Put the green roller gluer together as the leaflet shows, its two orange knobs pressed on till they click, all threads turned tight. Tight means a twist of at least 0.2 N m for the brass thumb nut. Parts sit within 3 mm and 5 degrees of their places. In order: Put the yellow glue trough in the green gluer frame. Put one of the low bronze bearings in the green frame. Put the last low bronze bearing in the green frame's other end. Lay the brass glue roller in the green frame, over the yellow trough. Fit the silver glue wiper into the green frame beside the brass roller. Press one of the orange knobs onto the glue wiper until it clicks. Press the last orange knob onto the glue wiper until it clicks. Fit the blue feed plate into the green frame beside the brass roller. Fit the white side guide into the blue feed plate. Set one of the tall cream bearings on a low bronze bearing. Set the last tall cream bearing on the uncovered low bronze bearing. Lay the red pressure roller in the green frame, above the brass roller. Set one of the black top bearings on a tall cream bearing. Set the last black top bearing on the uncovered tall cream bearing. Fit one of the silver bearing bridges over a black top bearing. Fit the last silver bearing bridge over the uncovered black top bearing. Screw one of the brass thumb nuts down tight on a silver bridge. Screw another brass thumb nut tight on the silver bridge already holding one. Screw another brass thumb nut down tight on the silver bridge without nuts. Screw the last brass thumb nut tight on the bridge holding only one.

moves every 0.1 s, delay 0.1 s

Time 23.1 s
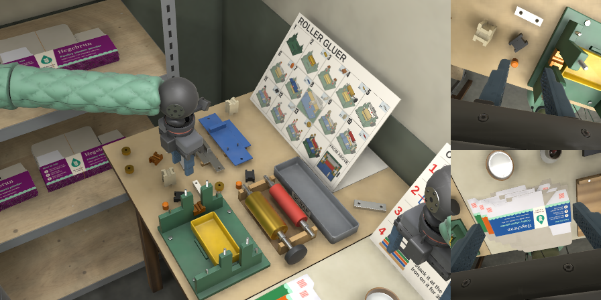C547 R583708369500600500549500413110e598669244 L475750468501600500564499423040e350688462

L472521544501489500500
L473522542501489500500
L472523543501488500500
L474525542501488500500
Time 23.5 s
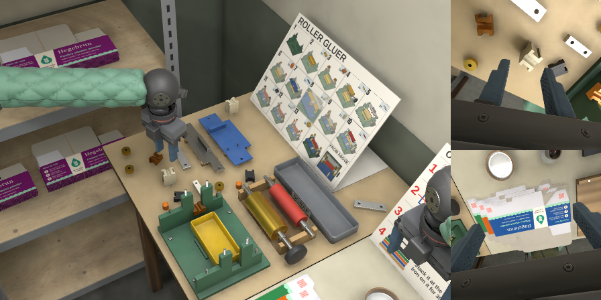C547 R583708369500600500549500413110e598669244 L464759487500600500575500434040e342688458

L478525534501489500500
L484521524501491500500
L491512512500494500500
L497503503
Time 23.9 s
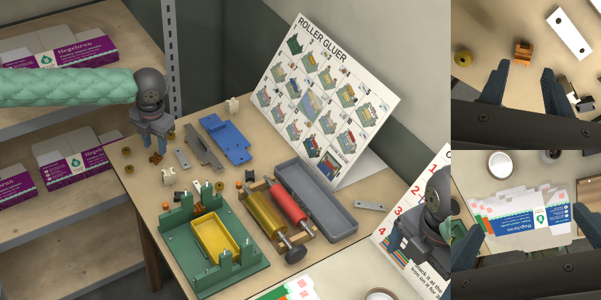C547 R583709369500600500549500413110e598669244 L455770501500600500584500446040e339689457

hold
L500498498501500500500
hold
hold
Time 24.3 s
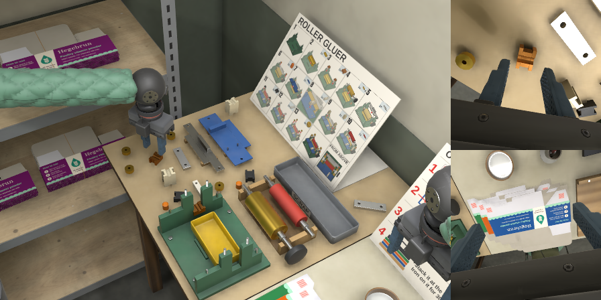C547 R583708369500600500549500413110e598669244 L455770501500600500585500447040e339689457

L500506499
L500514499500499500500
L500517499
L500515499
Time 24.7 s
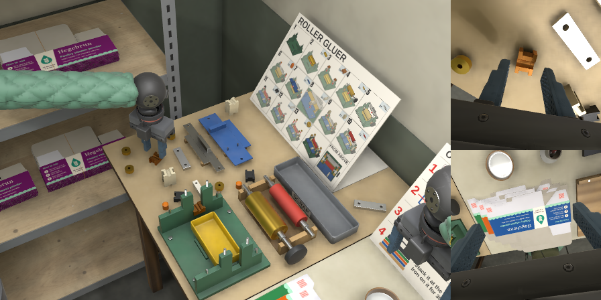C547 R583708369500600500549500413110e598669244 L455774501500600500585500448040e340689457

L499509499
L499505499
hold
hold
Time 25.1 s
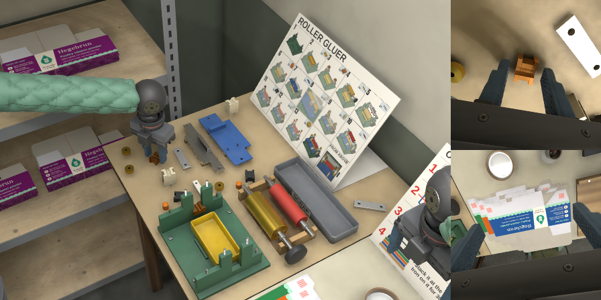C547 R583708369500600500549500413110e598669244 L455779501500600500585500448040e341689458

L500498499500500500460
hold
hold
L499498499
hold
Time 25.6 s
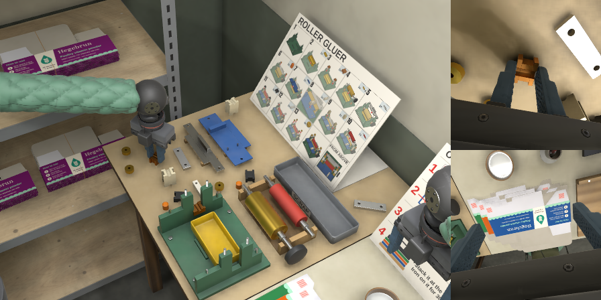C547 R583708369500600500549500413110e598669244 L456779501500600500585500448024e341689458

hold
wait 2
L500487498
L501475496500501500500
L506465488500503500500
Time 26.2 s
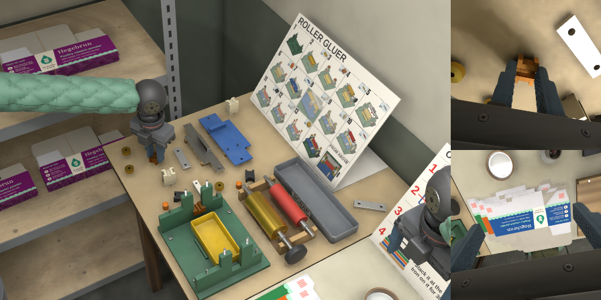C547 R583709369500600500549500413110e598669244 L455777501500600500585500448024e340689457

L512460477500506500500
L519461467500507500500
L522465462500506500500
L524470459500506500500
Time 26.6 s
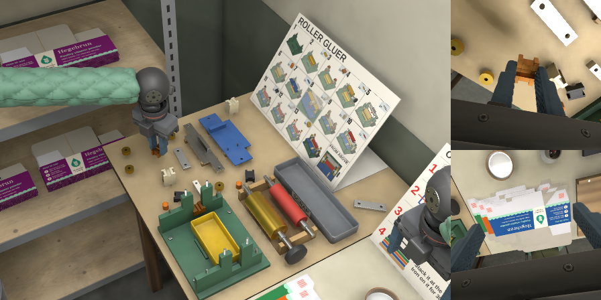C547 R583708369500600500549500413110e598669244 L460762493500600500582500442024e340688457

L524473457500507500500
L525475456500507500500
L525477455499506500500
L526478454499506500500
